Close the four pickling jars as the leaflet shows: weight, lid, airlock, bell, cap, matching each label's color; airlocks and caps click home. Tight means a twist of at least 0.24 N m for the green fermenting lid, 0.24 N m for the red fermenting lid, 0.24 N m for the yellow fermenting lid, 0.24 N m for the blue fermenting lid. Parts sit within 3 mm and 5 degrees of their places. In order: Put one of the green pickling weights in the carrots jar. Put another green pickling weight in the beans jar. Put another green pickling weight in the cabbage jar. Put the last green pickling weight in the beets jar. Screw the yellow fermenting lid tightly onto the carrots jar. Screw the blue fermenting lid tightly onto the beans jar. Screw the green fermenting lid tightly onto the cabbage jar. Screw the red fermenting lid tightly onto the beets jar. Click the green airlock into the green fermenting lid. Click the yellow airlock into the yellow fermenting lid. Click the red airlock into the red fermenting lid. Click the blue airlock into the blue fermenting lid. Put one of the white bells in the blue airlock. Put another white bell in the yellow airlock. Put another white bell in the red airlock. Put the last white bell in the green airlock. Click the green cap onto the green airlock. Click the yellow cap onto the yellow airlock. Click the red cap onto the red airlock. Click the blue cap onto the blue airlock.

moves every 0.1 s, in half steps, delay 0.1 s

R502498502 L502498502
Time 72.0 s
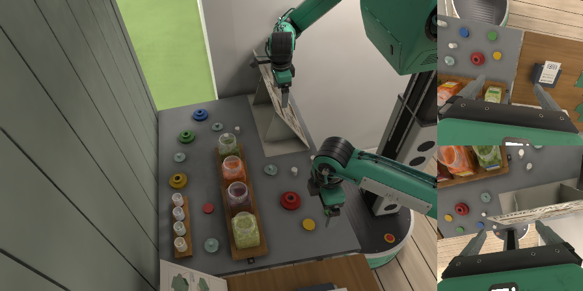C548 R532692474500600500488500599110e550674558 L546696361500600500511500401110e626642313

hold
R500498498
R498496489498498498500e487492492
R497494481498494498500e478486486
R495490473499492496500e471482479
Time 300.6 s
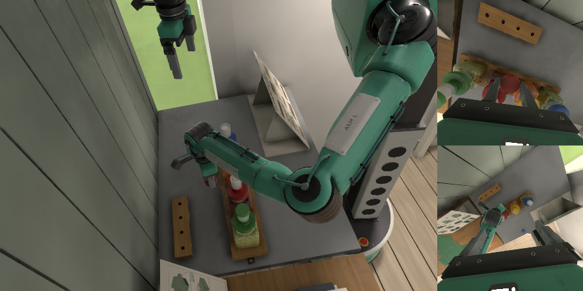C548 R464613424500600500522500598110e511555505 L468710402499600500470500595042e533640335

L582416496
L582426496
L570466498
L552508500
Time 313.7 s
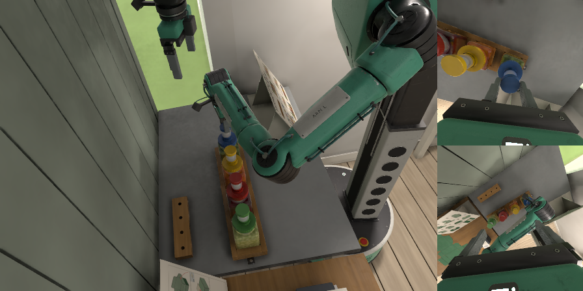C548 R463613424500600500522500598110e511555505 L478710458500600499470501595042e517658374

hold
L502496504500500500514
hold
hold
hold
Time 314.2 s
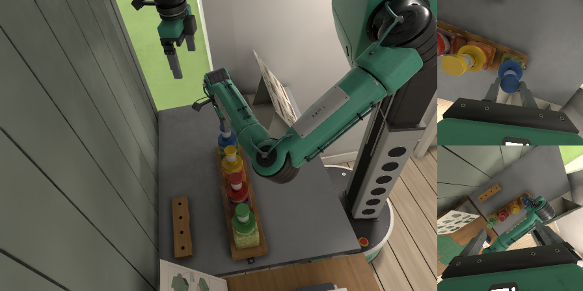C548 R464613424500600500522500598110e511555505 L478710458500600499470501595042e517658374

hold
hold
L504488502
L502470504
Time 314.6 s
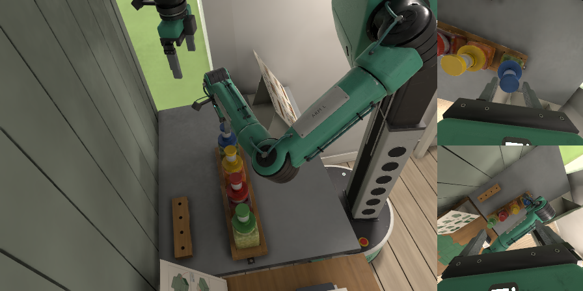C548 R464613424500600500522500598110e511555505 L478709459500600500470500595056e516657374

L491454518
L477446543
L464440565
L458436575
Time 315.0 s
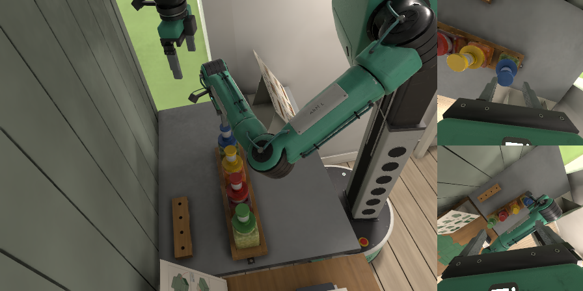C548 R464613424500600500522500598110e511555505 L475700465500600500470500595056e510653382

L460438571
L466446561
L477460543
L487478528
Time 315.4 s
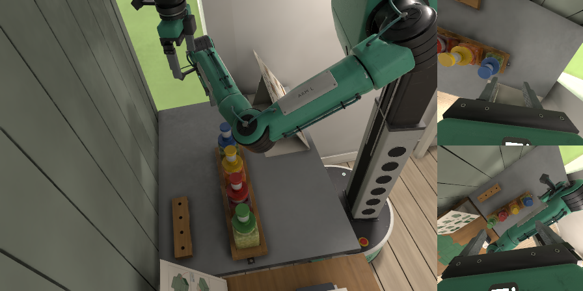C548 R463613425500600500522500598110e511555505 L467689478501600499470501595056e505647394

L494490516
hold
hold
hold
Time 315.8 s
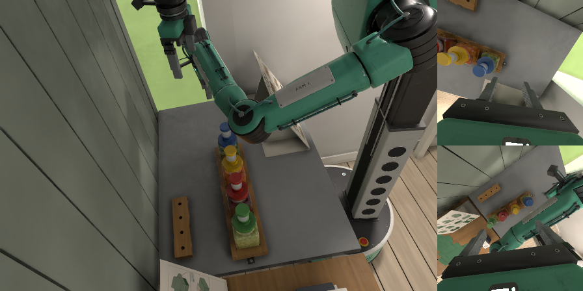C548 R464613424500600500522500598110e511555505 L464686482500600499470501595056e503645398

hold
hold
L502500500
hold
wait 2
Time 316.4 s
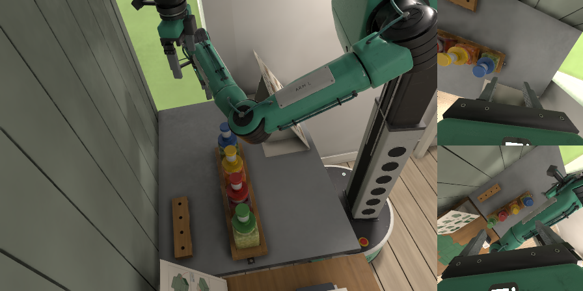C548 R464613424500600500522500598110e511555505 L464686481500600499470501595056e503645398

hold
L504498502
hold
hold
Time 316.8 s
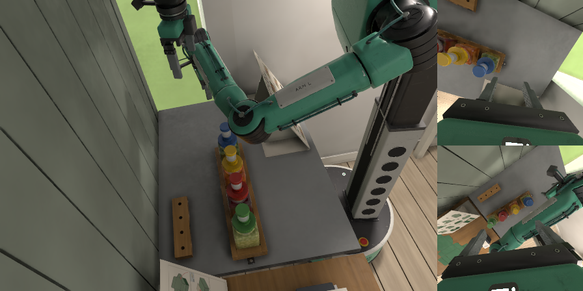C548 R464613424500600500522500598110e511555505 L464686481500600499470501595056e503645398

hold
hold
hold
hold
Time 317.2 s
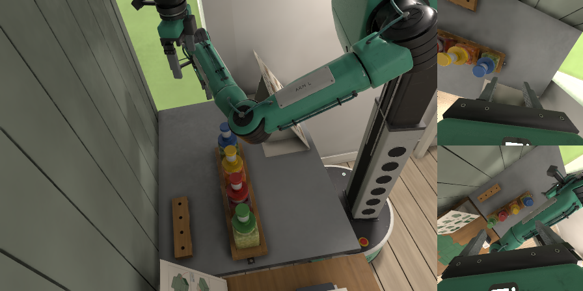C548 R464613424500600500522500598110e511555505 L464686481500600499470501595056e503645398

done
